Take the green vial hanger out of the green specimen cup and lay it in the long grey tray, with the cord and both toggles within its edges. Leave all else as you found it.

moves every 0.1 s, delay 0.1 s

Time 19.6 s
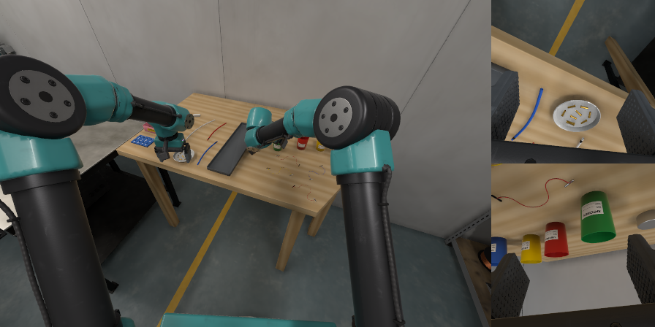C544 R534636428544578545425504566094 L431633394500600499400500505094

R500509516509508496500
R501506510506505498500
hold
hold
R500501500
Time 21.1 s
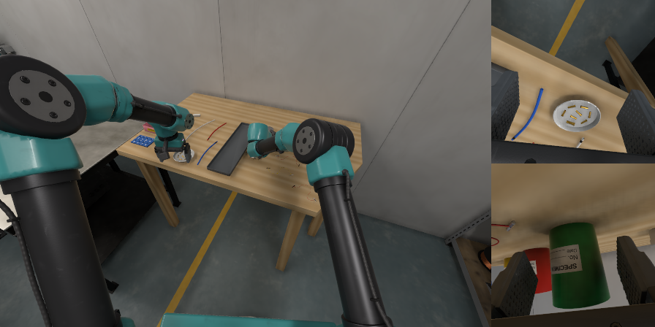C544 R541658446553570548433500574074 L431633394500600499400500505094

R504505504
R502502501
hold
R500500500500500500472
hold
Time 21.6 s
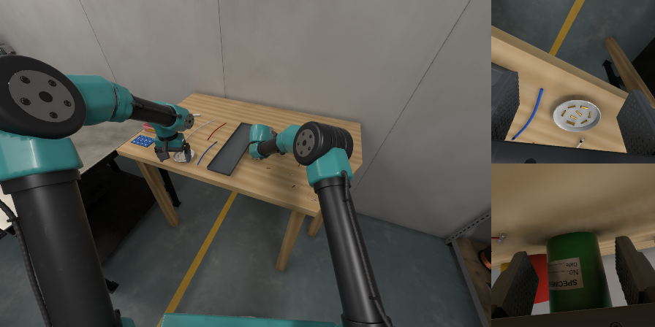C544 R543660448553570548433500574074 L431633394500600499400500505094

hold
hold
hold
hold
hold
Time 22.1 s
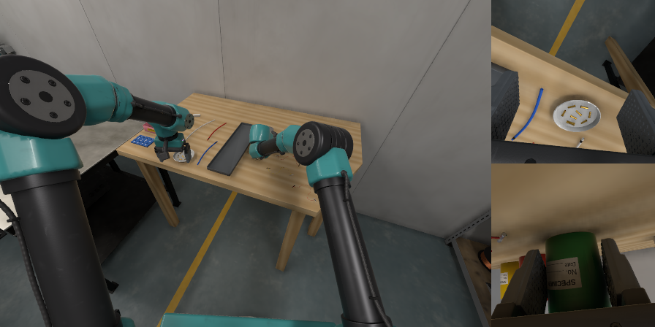C544 R543660448553570548433500574051 L431633394500600499400500505094

hold
R498489500500500501500
R494479499499501504500
R484477499497502514500
R473484498494503523500
R467488498492504527500
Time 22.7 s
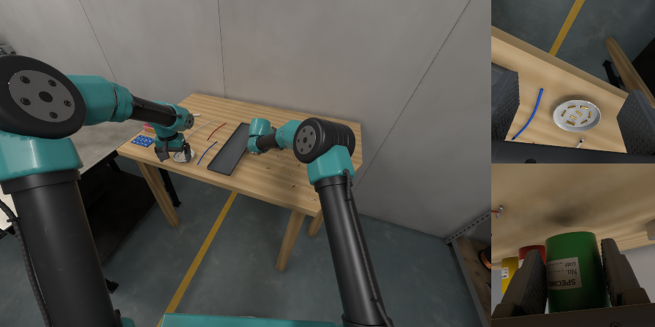C544 R540654448547576546434495575051 L431633394500600499400500505094

R465494498492504527500
R464496497493504527500
R460496497493504528500
R458498497492504528500
R458500498492504528500
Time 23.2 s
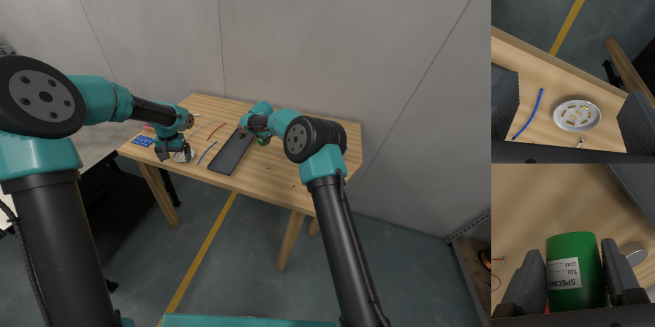C544 R520649447505594532448475582051 L431633394500600499400500505094

R456502497492504528500
R456503497492504528500
R457504497492504529500
R460504498492504529500
R464505498491504530500
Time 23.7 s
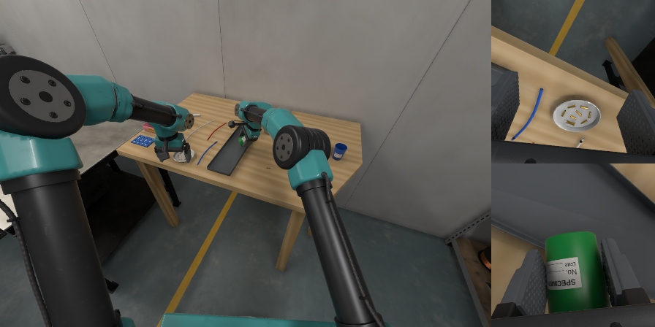C544 R496650446459589521471465589051 L431633394500600499400500505094

R468505498491504530500
R474504499492504531500
R479502499492504531500
R489501499491504531500
R494499499491504531500
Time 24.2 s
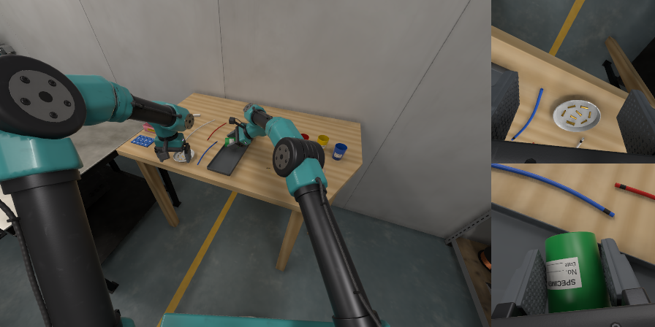C544 R479651445418556515498470595051 L431633394500600499400500505094

R499497500492504529500
R500494499493504527500
R501494499494503523500
R502495500495502518500
R502495500496501515500
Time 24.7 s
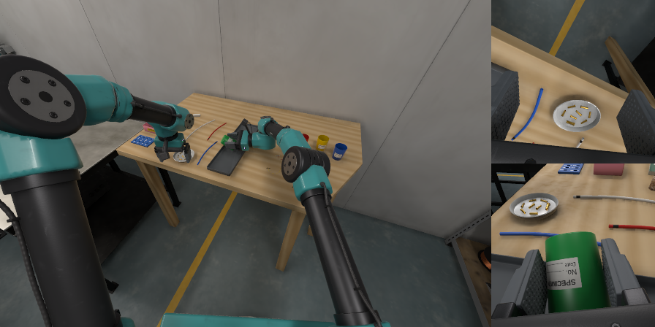C544 R477648445402511518517487598051 L431633394500600499400500505094

R501495500496501514500
R500494500496502512500
R501494500497502510500
R501496500498501507500
R500498500499500505500
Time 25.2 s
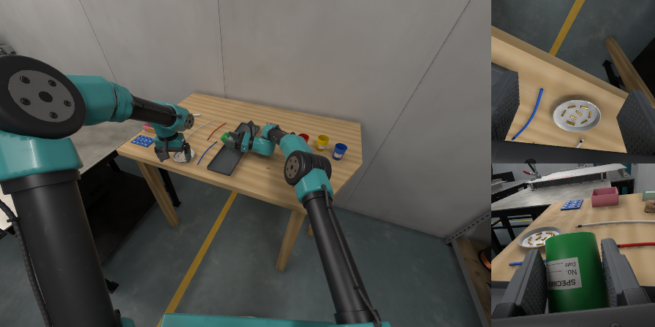C544 R478645445403489522522498598051 L431633394500600499400500505094

R500499500499500503500
hold
R500500500500500500500
hold
hold
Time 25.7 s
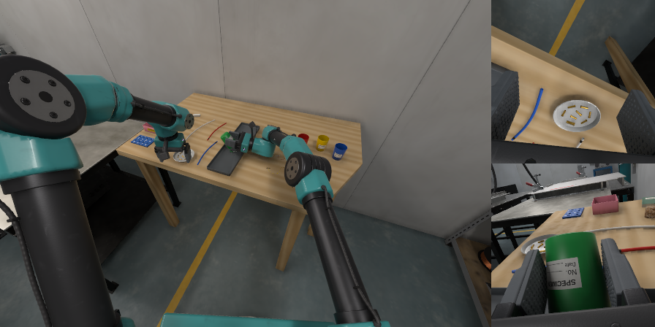C544 R478644445404484522522500597051 L431633394500600499400500505094

hold
R500500499502499493500
R500499499504498485500
R500497499506497476500
R500498499508495469500
